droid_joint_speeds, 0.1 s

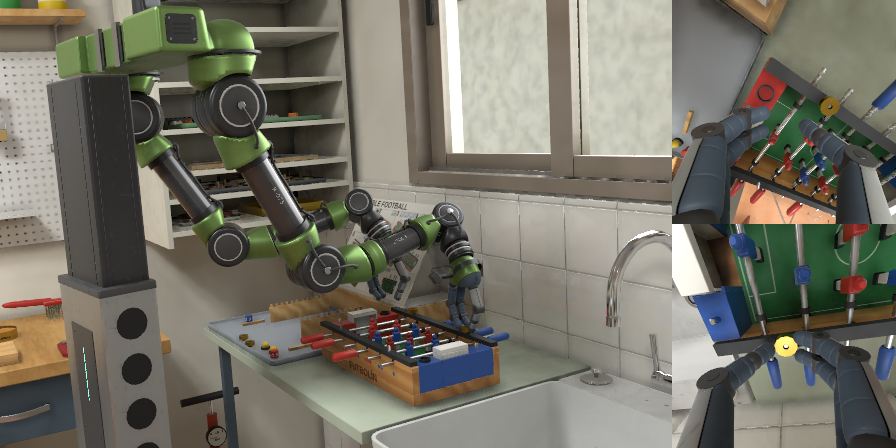R joints 9 20 85 -43 -104 -97, 561 -374 121, -1 -3 -100, 24 97 -3, 20, tips 0 -18 144, 12 19 146, -12 19 146. L joints -29 24 83 27 -77 137, 567 -102 149, 1 -1 -100, 30 -95 1, 32, tips 0 25 145, 12 -24 146, -12 -24 146. Torso joints 749. Base. Camera -653 -1521 589, 60 79 -13, 79 -61 -7

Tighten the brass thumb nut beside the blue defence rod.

[0.12, -0.17, 0.47, -0.05, -0.13, -0.30, 0.81, 0.000, -0.036, 0.002, 0.000, 0.038, 0.004, 0.000, 0.032, 0.001, 0.28, -0.47, 0.60, 0.15, -0.33, -0.22, 0.75, 0.000, 0.000, 0.000, 0.000, 0.000, 0.000, 0.000, 0.000, 0.000, 0.000, 0.000, 0.000, 0.00]
